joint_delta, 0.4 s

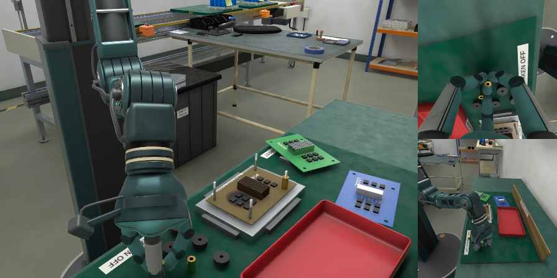R joints 12 13 97 -10 -71 -165, 503 -107 40, 0 0 -100, -89 45 0, 6, tips 0 -8 152, 9 5 152, -13 8 152. Torso joints 705. Base. Camera 842 -242 428, -75 49 -46, 55 84 0

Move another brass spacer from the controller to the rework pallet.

R500497490499513503494t500500500i499499499m501500500 B500500500
